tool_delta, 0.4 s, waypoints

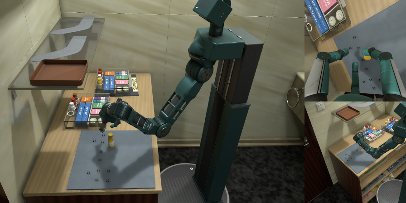R -203 875 1038, -25 92 31, 56 40 -72, 40, tips 0 -28 152, 24 14 152, -25 14 153. Base. Camera 1014, 2 57 82, 100 -4 0

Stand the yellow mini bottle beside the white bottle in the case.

R502524502499501501501t500500500i501500501m500500500 B500500500
